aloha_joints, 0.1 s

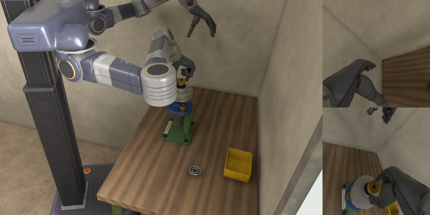R joints 35 94 -85 112 65 -71 57, 458 -38 287, -1 0 -100, 90 43 -1, 27, tips 15 18 124, 16 76 125, 7 44 67, -10 42 59, -21 40 53. L joints 37 94 -63 86 65 -91 43, 582 175 407, 0 0 -100, -100 -1 0, 96, tips 15 12 123, 21 -106 124, 4 -106 125, -13 -107 122, -28 -104 102. Torso joints 584. Base. Camera 248 -970 821, 11 81 -58, 99 -12 2
[0.654, 1.648, -1.096, 1.493, 1.135, -1.590, 0.751, 1.00, 0.015, 0.012, 0.123, 0.021, -0.106, 0.124, 0.004, -0.106, 0.125, -0.013, -0.107, 0.122, -0.028, -0.104, 0.102, 0.605, 1.643, -1.491, 1.954, 1.142, -1.236, 0.990, 0.28, 0.015, 0.018, 0.124, 0.016, 0.076, 0.125, 0.007, 0.044, 0.067, -0.010, 0.042, 0.059, -0.021, 0.040, 0.053, 0.584, 0.000, 0.000, 0.000]

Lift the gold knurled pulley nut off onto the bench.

[0.654, 1.649, -1.096, 1.492, 1.135, -1.590, 0.750, 1.00, 0.015, 0.012, 0.123, 0.021, -0.106, 0.124, 0.004, -0.106, 0.125, -0.013, -0.107, 0.122, -0.028, -0.104, 0.102, 0.439, 1.673, -1.515, 1.935, 1.046, -1.531, 1.493, 0.28, 0.014, 0.019, 0.124, 0.015, 0.076, 0.125, 0.007, 0.044, 0.073, -0.010, 0.040, 0.064, -0.021, 0.039, 0.058, 0.583, 0.000, 0.000, 0.000]
